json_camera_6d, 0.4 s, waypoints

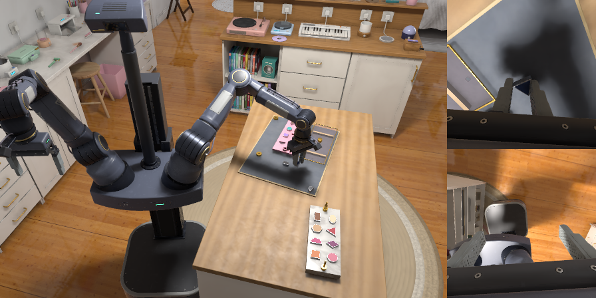R -524 61 1020, 1 76 65, -100 2 -1, 110. L 326 54 1554, 2 76 65, -88 32 -35, 24. Base. Camera 1983, -1 -76 -65
{"right": {"position": [-0.524, 0.061, 1.020], "rotation": [0.018, 0.647, -0.762, -1.000, 0.023, -0.005], "gripper": 0.110}, "left": {"position": [0.326, 0.054, 1.554], "rotation": [0.469, 0.566, -0.678, -0.883, 0.316, -0.347], "gripper": 0.024}, "base": [0.000, 0.000, 0.000]}

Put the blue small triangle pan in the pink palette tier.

{"right": {"position": [-0.524, 0.061, 1.021], "rotation": [0.018, 0.647, -0.762, -1.000, 0.024, -0.004], "gripper": 0.110}, "left": {"position": [0.358, -0.060, 1.641], "rotation": [0.526, 0.545, -0.652, -0.850, 0.351, -0.392], "gripper": 0.000}, "base": [0.000, 0.000, 0.000]}
